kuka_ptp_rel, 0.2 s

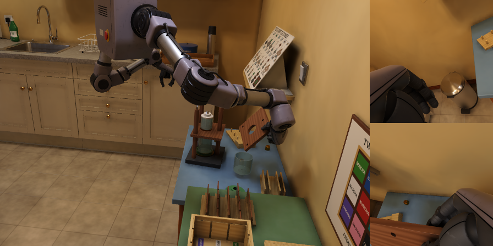R joints -11 67 88 112 -54 36, 425 -465 266, 1 91 -41, 77 -27 -58, 5, tips 15 37 124, 21 58 125, 5 58 125, -12 42 56, -28 40 51. L joints -20 3 139 0 -80 0, 346 284 251, 2 5 -100, -100 2 -2, 31, tips 15 -24 125, 23 -70 125, 5 -69 125, -11 -40 66, -27 -37 59. Torso joints 631. Base. Camera -450 -1307 792, 46 79 -40, 87 -49 5

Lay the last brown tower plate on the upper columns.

R: PTP_REL {A1 0.76, A2 0.09, A3 0.33, A4 4.16, A5 -4.13, A6 3.68}
R: GRIP(0.0)
R: SET_thumb({thumb_x 1.7, thumb_y -0.6, thumb_z 0.6})
R: SET_index({index_x 0.0, index_y -1.1, index_z -0.3})
R: SET_ring({ring_x -0.2, ring_y 1.8, ring_z -1.5})
R: SET_little({little_x -0.2, little_y 0.9, little_z 0.1})
L: GRIP(30.8)
